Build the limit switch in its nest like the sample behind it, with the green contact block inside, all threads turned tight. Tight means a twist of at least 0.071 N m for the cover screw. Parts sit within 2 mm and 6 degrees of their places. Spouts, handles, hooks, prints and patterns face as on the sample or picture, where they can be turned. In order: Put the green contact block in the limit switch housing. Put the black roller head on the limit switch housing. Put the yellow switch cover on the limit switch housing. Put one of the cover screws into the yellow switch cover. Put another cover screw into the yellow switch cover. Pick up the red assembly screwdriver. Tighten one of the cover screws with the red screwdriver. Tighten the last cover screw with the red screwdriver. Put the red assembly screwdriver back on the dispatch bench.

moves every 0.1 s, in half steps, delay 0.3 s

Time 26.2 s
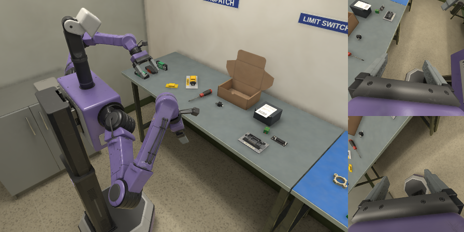C538 R506668441526589536521532407094e455675371 L466657548554565447432497427094e357626603

hold
B500500497
B500500491
B500500481
L501500498 B500500470
R499500497 B500500460
B500500451
R499500497 L501500498 B500500444
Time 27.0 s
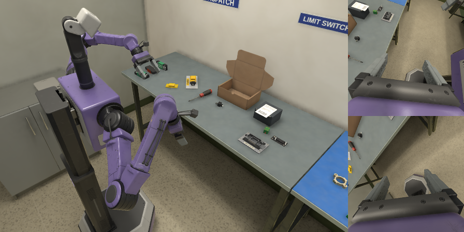C538 R504668436528590535517531407094e450675368 L469657544552565444428497430094e363626604

B500500437
L501500498 B500500431
B500500425
R499500498 B500500420
B500500417
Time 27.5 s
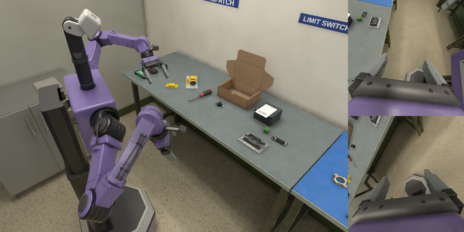C538 R493668413534589529497531405094e426675358 L481657526539565435416497446094e390626607

B500500415
B500500414
B500500414
B500500416
B500500419
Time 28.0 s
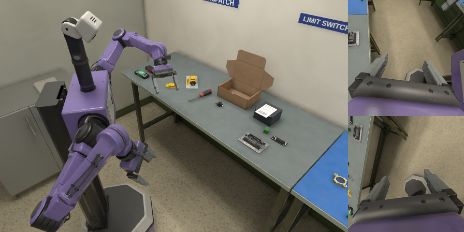C538 R469668386541589517469532410094e389676353 L492657497518565426404497474094e428626602

B500500423
B500500428
B500500434
B500500441
B500500449
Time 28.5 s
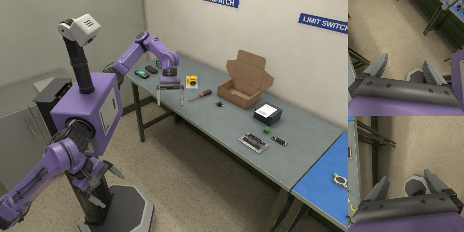C538 R440668367544589505445532423094e354676359 L493657467497565424400497502094e461626586

R503500501 B500500458
B500500467
L501500502 B500500476
L502500503 B500500486
R503500501 B501500495
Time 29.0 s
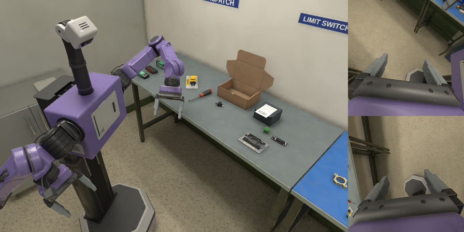C538 R420668360545589497433532433094e334675367 L490657450484565426402497519094e479626572

B507500500
L501500502 B515500501
R504500500 B525500500
B535500500
B544500500
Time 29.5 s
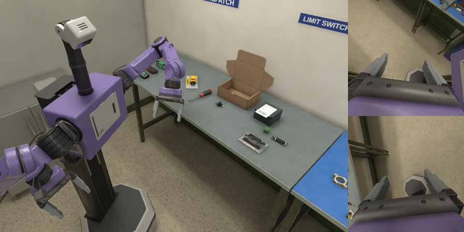C538 R419668359545589496431532435094e334675367 L491656447482565426402498522094e484626569

B551500500
B557500500
B562500500
B567500500
B570500500
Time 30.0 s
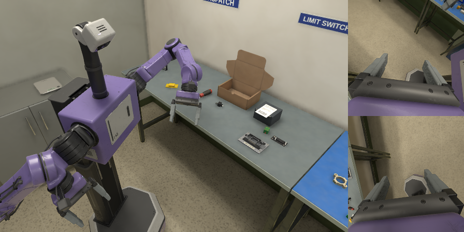C538 R438668351545589496431532435094e349675361 L510657439482565426402497522094e500626563

B573500500
B573500500
B573500500
B571500500
B568500500
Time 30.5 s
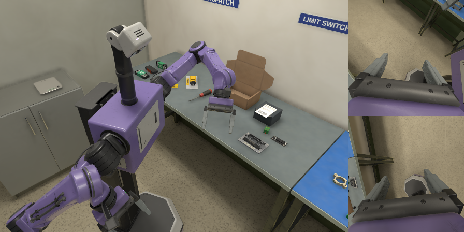C538 R475668337544589496431532435094e389675345 L547657425482565426402497522094e539626547

B563500500
B558500499
B551500499
B544500500
B535500500
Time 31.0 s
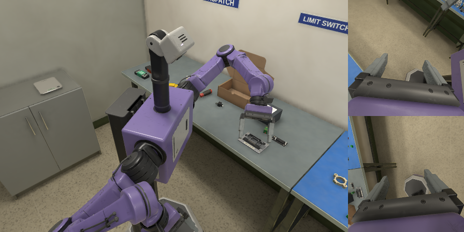C538 R507668324544590496431531435094e421675333 L579657412482565426402497522094e571626535

B527500500
B517500500
hold
B501500505
B500500515
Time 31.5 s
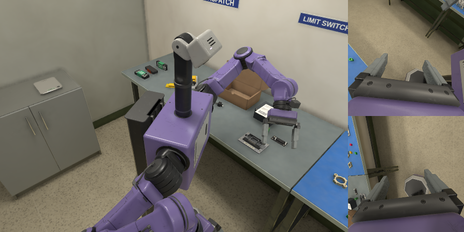C538 R523668318544590496431531435094e436675327 L595657406481565426402497522094e587626528

B500500528
R505500501 L504502502 B500500540
B500500551
B500500560
R501500502 B500500568
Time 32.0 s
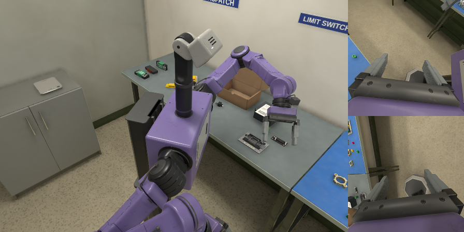C538 R529668319545589498434532432094e441675325 L596657411486565426401497517094e584626532

L499498503 B500500574
B500500579
B500500581
B500500582
B500500581
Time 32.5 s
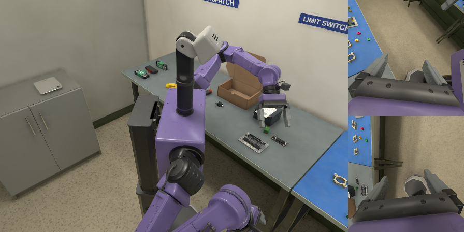C538 R559668332543589510454532417094e474675314 L599657438505565424400497491094e554626552

B500500579
B500500574
B500500567
B500500558
B500500549
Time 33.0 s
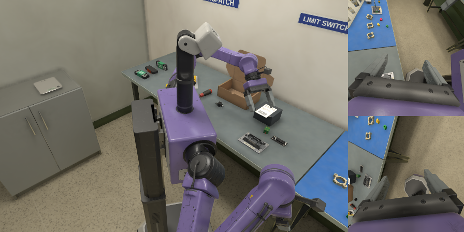C538 R585668355539590522480531407094e509675312 L594657468527565429407497463094e519627564

B500500538
R498500498 L500500498 B500500527
B500500514
R499500496 L501500496
hold
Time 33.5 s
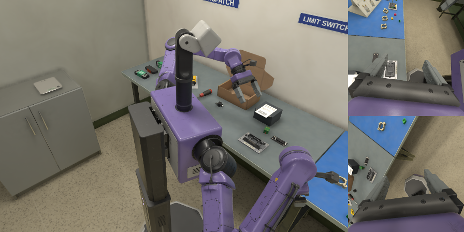C538 R598668370535590528495531405094e530675316 L588657484538565434415497448094e497627566

hold
hold
hold
R503494513500496498466
R510488527499492496500
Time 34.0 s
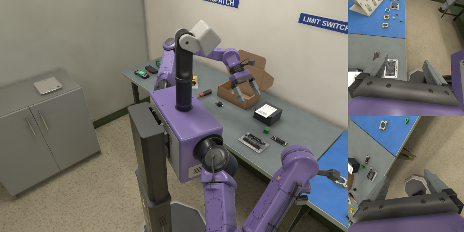C538 R598668371535589528496532405094e530675317 L587657484538565434415497447094e497626566

R519480555500486492500
R529474582499480487500
R537474604499474485500
R541478620500472484500
R542488626500470482500
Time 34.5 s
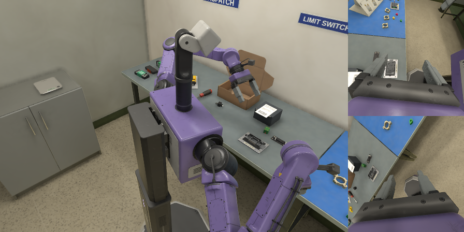C538 R600666375536589530501531405060e534674316 L587657484538565435415497447094e497626566

R541498630500470480500
R541508630500468480500
R539518629500468480500
R542526628500468480500
R542534628500468480500
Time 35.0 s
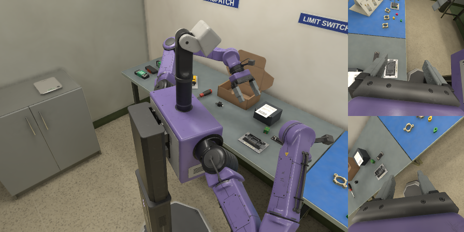C538 R609664401540584536525528407060e557662317 L587657484538565435415497447094e497626566

R542538628500468480500
R540544627500468480500
R538548625500468482500
R538552625500468482500
R537558621500466480500e578466572
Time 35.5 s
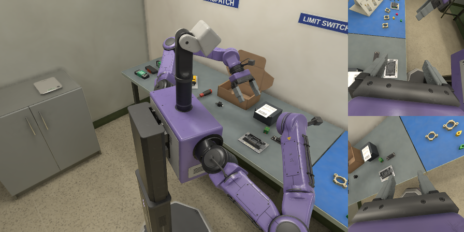C538 R616669424542580543545523414060e570651322 L587657484538565435415497447094e497626566

R537562619500466480500e577482576
R536570616500466480500
R535574612500468480500
R533580610500468480500
R530586605500468480500
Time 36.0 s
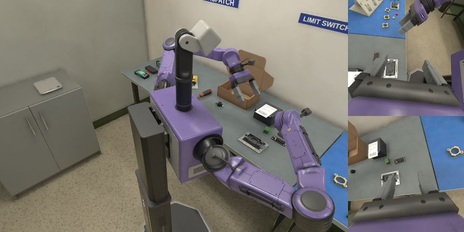C538 R624680448541575551566515426060e586642335 L587657484538565435415497447094e497626566

R528586596500468482500
R526584586500470482500
R520568566501476486500
R514550546500484490500
R509530526501490494500
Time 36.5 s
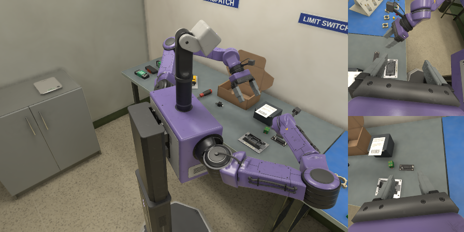C538 R630696469538571559581505442060e599643352 L587657484538565435415497447094e497626566

R504514511501496496500
hold
hold
hold
hold
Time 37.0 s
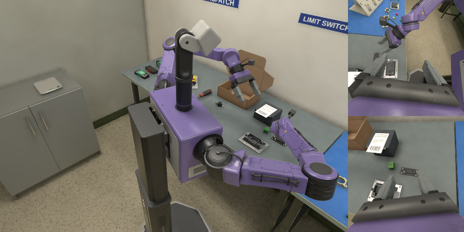C538 R633704476537568563586500450060e603646361 L587657484538565434415497447094e497626566

hold
R499508514500500500489
R496516528500502500500
R493530552500504500500
R489540567500506500500
R489546579500508500500
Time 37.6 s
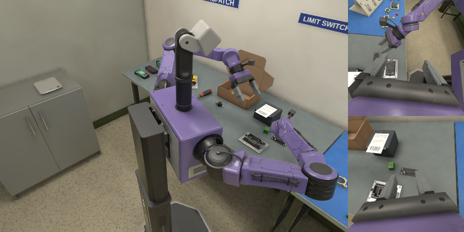C538 R633705477537568563586500450049e604647361 L587657484538565434415497447094e497626566

R488550583500508500500
R487550585500508500500
R488550583500508500500
R488548581500508500500
R492546574
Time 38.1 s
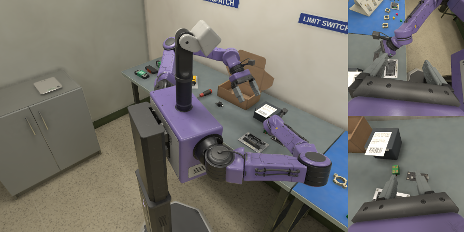C538 R631713491539569561584500446049e608650375 L587657484538565435415497447094e497626566

R499540559502504498500
R507534544
R512526529
R510520519
hold
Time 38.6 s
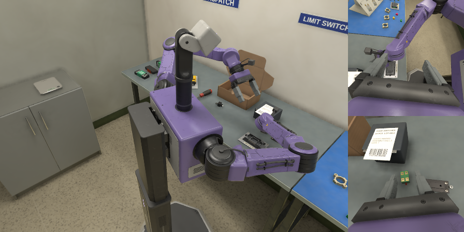C538 R630723506542568560582500442049e608658394 L587657484538565434415497447094e497626566

R503506505
R502502502
hold
hold
hold
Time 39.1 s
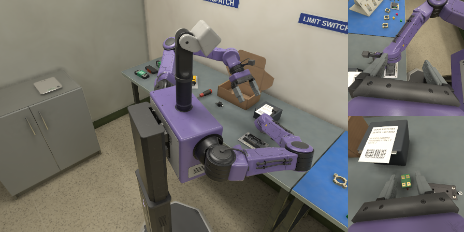C538 R631725509542568560582500442049e608660397 L587657484538565434415497447094e497626566

hold
R500502500
R500502502500502500500
R499504504
R499506504
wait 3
R500500500500500500460
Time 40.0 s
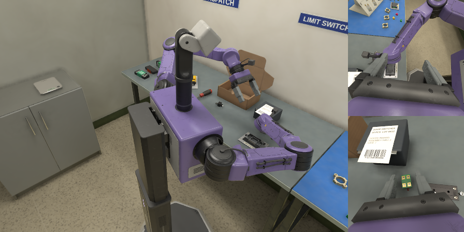C538 R631726509543568560581500442049e607661398 L587657484538565434415497447094e497626566

R500500500500500500460
R500500500500500500460
R500500500
hold
hold
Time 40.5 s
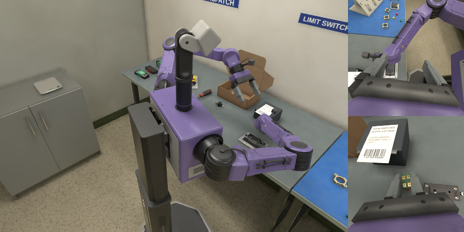C538 R631726510543568560581500442023e607661398 L587657484538565434415497447094e497626566

R500492500
R498482500
R497470497500494500500
R492462492500486500500
R485464486500474500500
R478470481500464500500
R472476478498456500500
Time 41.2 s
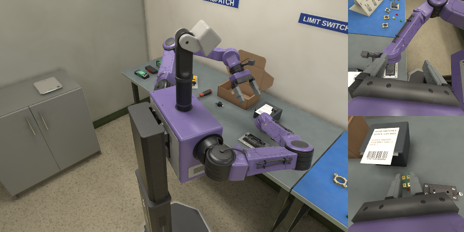C538 R631724509542568560582500443023e608659397 L587657484538565434415497447094e497626566

R469480475500452500500
R467480472500450500500e502472455 Le500500500
R468484470500450502500e499474457
R466486468500450502500
R468488468500450500500
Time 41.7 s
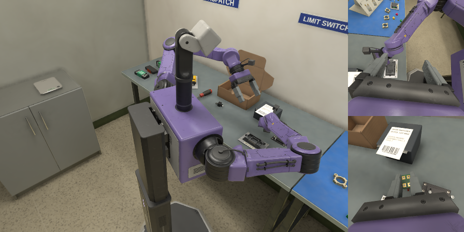C538 R626718505523568569595499469023e609653388 L587657484538565434415497447094e497626566

R468490468500450500500
R466492468502450500500
R464494468502450500500
R465496466502450500500
R465496466500450500500
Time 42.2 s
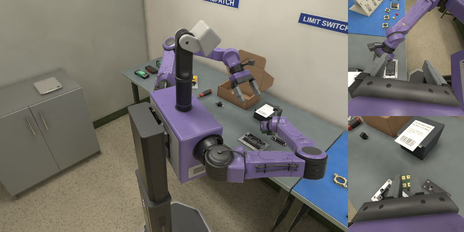C538 R619716499499569572600500502023e608652380 L587657484538565434415497447094e497626566

R465500464500448500500
R465502464500448500500
R465504464500450500500
R467506464502452500500
R468508466502456500500
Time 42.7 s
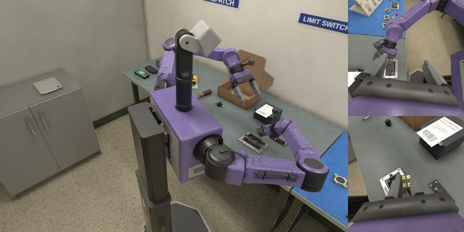C538 R612715492474569568594500535023e608659375 L587657484538565434415497447094e497626566

R477508473500464500500
R482506482500472500500
R490504490
hold
hold
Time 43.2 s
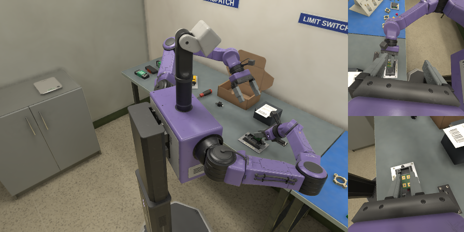C538 R607717486457568559581500558023e607661374 L587657484538565434415497447094e497626566

hold
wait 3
R495502505500498500500
R492504510
R488508516500496500500
R488512518
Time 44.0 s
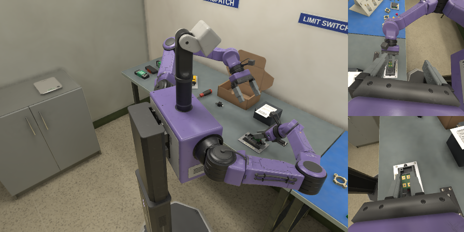C538 R606717485454568557578500563023e607662375 L587657484538565434415497447094e497626566

R491516514
R494516509
R497514503
R498512500
R500510500
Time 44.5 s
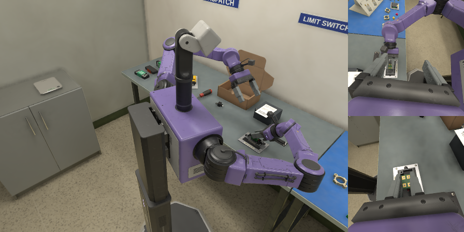C538 R604719488453568556577500564023e608663378 L587657484538565434415497447094e497626566

R500508500
hold
hold
hold
hold
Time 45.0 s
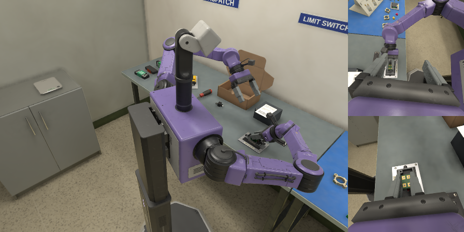C538 R604721488453568556577500564023e608664379 L587657484538565434415497447094e497626566

R500504500
R500508500
R500512500
R498512500
R500510500
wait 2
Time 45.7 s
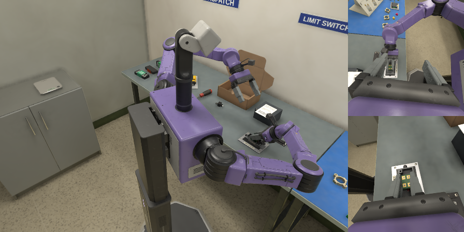C538 R604722488453568556577500564023e608664379 L587657484538565434415497447094e497626566

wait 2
L502502502
L503512513503498503500
L506532536511498506500e503514505
L510560566522494513500e506526510
L513588599530490521500e509542514
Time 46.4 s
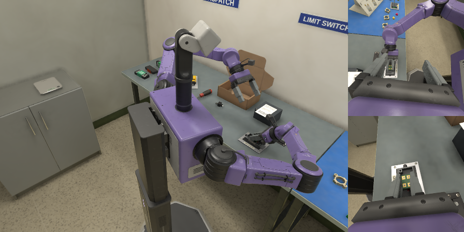C538 R604723488453568556577500564023e607665379 L587657484538565434415497447094e497626566

L512614632539484527500e509550516
L506632661546478535500e506560518
L495644683550470542500e502562517
L478646696553464546500e501564515
L461640694553460548500e497558512
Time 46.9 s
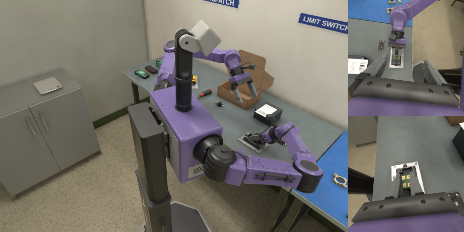C538 R604723488453568556577500564023e608665379 L589669497534577446418497443094e498632568

L450626683549458548500e492554510
L444606660544460542500e494548507
L445582627535466536500e495540505
L458556589527474526500e495526503
L472532553517484516500
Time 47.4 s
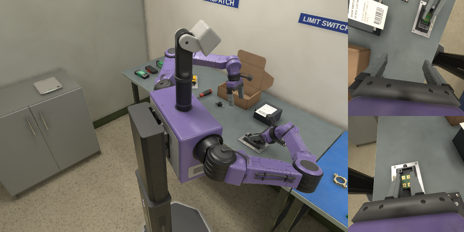C538 R604723488453568556577500564023e607665379 L585696533516597481433497425094e497644571

hold
hold
hold
hold
L502502502500500500460
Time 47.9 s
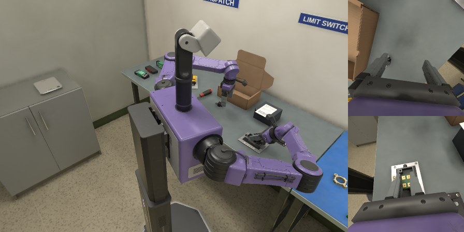C538 R604723488453568556577500564023e607665379 L577708551501600499447500415094e496649572

L499508512500502500460
L496518526500502500467
L492532545
L489544561500502500500
L484554572500504500500
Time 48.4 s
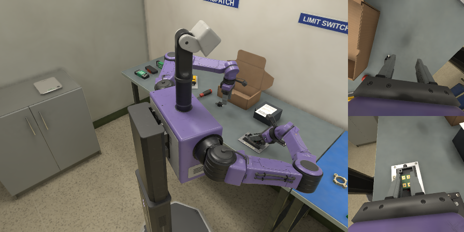C538 R604723488453568556577500564023e607665379 L577709553500600500447500415049e495650572

L483556578
L483558578500504500500
L486556575
L489554561502504500500
L493548543
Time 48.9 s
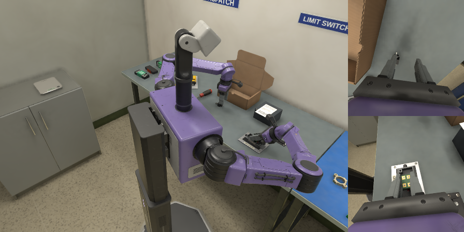C538 R604723488453568556577500564023e607665379 L574719566500600500445500416049e491652572

L494538525
L497530512500500500500
hold
hold
hold
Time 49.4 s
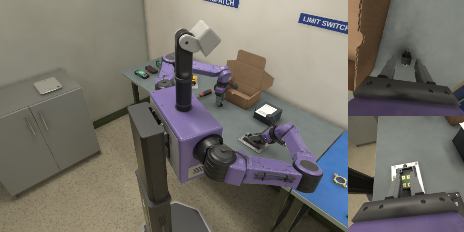C538 R604723488453568556577500564023e607665379 L572728575500600500444500417049e490654572

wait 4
L500502500500500500460
L500502500500500500460
L500502500500500500460
hold
hold
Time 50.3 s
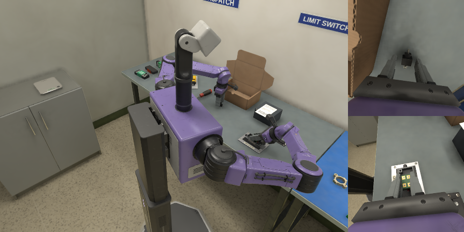C538 R604723488453568556577500564023e607665379 L572729575500600500444500417027e491655572

hold
R500502500498500500510
R500502500498500500508
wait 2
R500496500 L500496500
R500484500 L502490500
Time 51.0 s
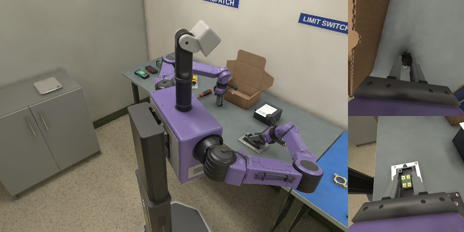C538 R604723488453568556577500564031e608665379 L572729575500600500444500417025e491655572

R500474500 L503476497500496500500
R500468500 L504462491500490500500
R499462496502502500500 L509454479500480500500
R501450494502508500500 L513452468500470500500
R505436489502520500500 L518454457500460500500
R508426483502532498500 L521456449500454500500
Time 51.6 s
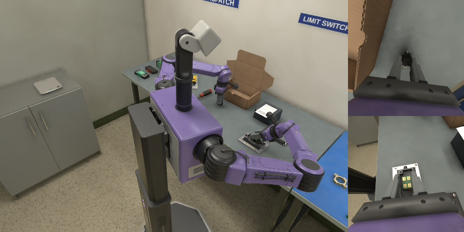C538 R604720488453568556577500564031e608663379 L572725574500600500447500415025e490654572

R509420475502540500500 L522458445500452500500
R510416472502546500500 L523460444500450500500e527496498
R511414470502550500500 L523462442500450500500e527500498
R511414470502552500500 L523466440500450500500
R511414470502552500500 L525468440500450500500
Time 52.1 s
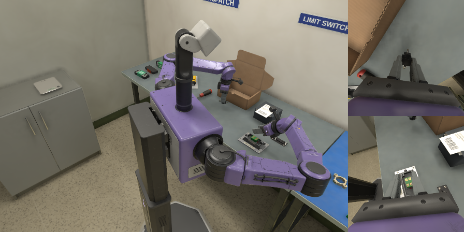C538 R605705485466568565588499547031e606656368 L577716565500600500475500403025e494651572

R511416468502550500500 L526472438500450500500
R513416468502550500500 L526474438500450500500
R514416466502550500500 L526476438500450500500
R514416466502552500500 L526478436500450500500
R514416466502552500500 L526482436500448500500
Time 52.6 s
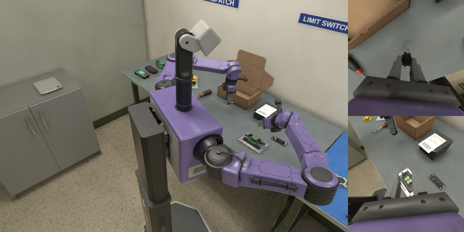C538 R608688478491567573599499514031e601645355 L582710553500600500510500400025e500651571

R512416466504552501500 L526484436500448500500
R512414464504552501500 L527486434500448500500
R512414464502552500500 L529488435500450500500
R512416462502552500500 L527490434500450500500
R512416462502552500500 L527492434500450500500
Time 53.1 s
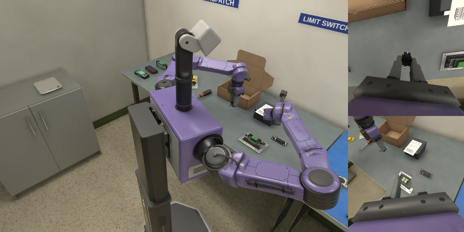C538 R611672472517566573598499479031e595637348 L587706540500600500544500410025e509650569

R512416462502552500500 L527494434500448500500
R512416462502552500500 L529496433500448498500
R512416462502552498500 L529496433500450498500
R511416459502550498500 L529496433500450498500
R511418461500550498500 L527498432500450500500
